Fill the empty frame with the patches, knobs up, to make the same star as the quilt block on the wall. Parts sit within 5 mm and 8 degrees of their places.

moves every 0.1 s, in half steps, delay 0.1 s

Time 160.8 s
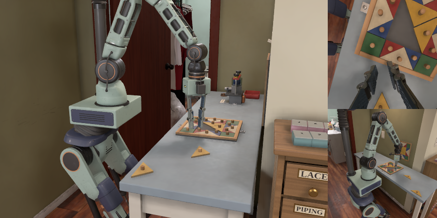C516 R529603557500600501595500531028e476469583

R442500414
R442500414
R442500414
R441500415
R442500414498502499500
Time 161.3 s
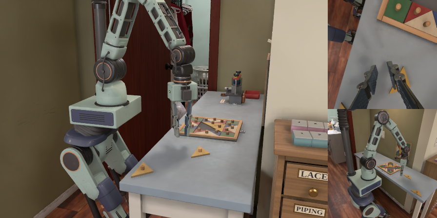C516 R514603534500600501595500530028e472468576

R444500414
R443500412
R442500414
R441500415
R441500415
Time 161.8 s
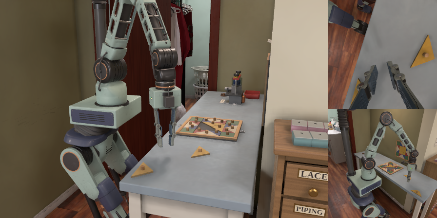C516 R499603510500600501595499530028e471470566

R443500416499502502500
R447500419
R454506430
R463516446
R475524462
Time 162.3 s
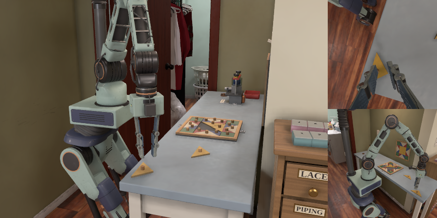C516 R485604489500600502596500529028e471475553

R486528479
R493526489
R497522495
R499516497
R499508502
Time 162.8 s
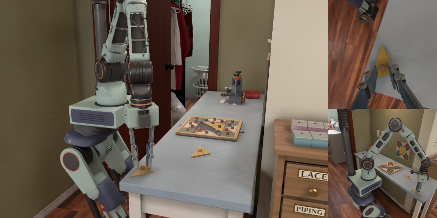C516 R483610484500600501596500529028e472479546

hold
hold
hold
R500500500500500500472
hold
hold
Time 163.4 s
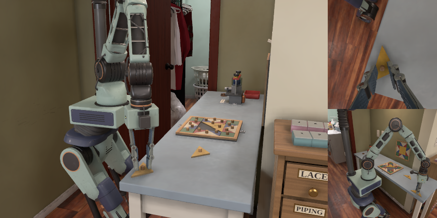C516 R483611485500600501596500529025e472479546

hold
hold
hold
R500492500
R500480500
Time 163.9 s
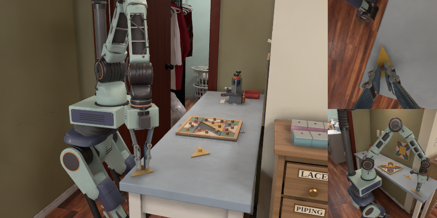C516 R483611485500600501596500529011e472479546

R504468506500498500500
R510462514500494500500
R522464528500486500500
R533470547500478500500
R544482559500472500500
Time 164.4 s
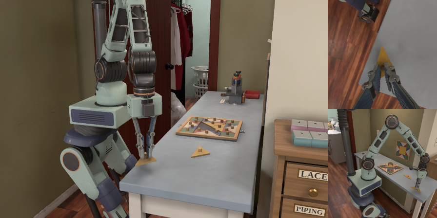C516 R486602489500600501593500536011e470475552

R551492569502466501500
R555500575502464501500
R557500578500462500500
R557500578500462500500
R555500577502464501500
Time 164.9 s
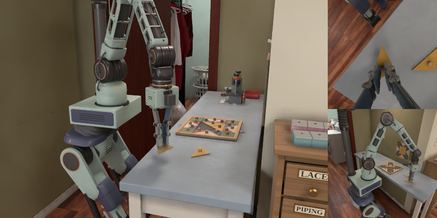C516 R499601509499600500577501564011e469470563

R557500578502464501500
R557500578503464499500
R555500575503464499500
R557500578503462499500
R557500578500462500500
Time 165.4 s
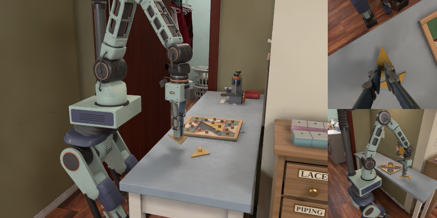C516 R514601530499600501550500586011e469468571

R555500577500464500500
R555500577503464499500
R557500578503464499500
R555500575501464498500
R555500577500462500500
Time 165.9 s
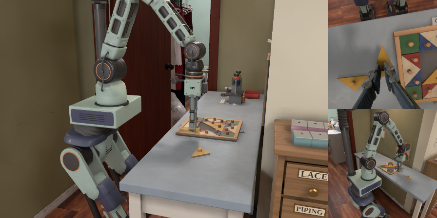C516 R529601551499600500518500598011e472468576

R557500578500462500500
R557500578503464499500
R552500572503466499500
R545502563501470498500
R534506549500476500500
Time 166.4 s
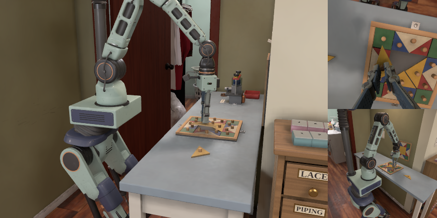C516 R543600571499600500484500599011e479470580

R523514533500484500500
R514518515
R504522506503498499500
R500516500
R498508499
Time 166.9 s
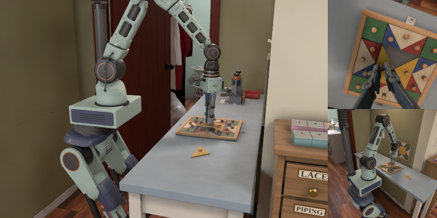C516 R547605577499600501475499597011e485473581

R500502500
hold
hold
R500506500
R502512501
R502516501
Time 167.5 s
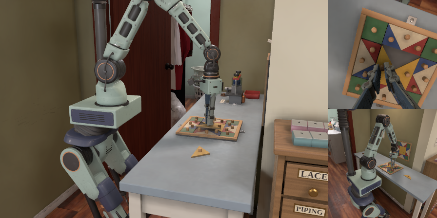C516 R547606577499600501475499597011e486473580

R500514500
R501512498
R503508497498500499500
R503504497
hold
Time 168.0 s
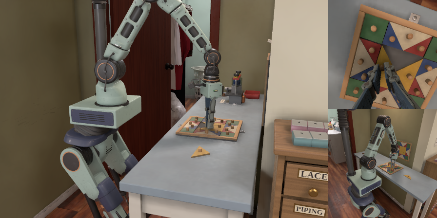C516 R547609577499600500475499597011e488475580

hold
R501500498500500500516
hold
R500500500
hold
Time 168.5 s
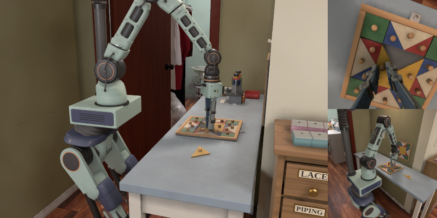C516 R548609577499600500475500597025e488475580

hold
hold
R500492500
R500478500
R498470493
R494470481500504500500
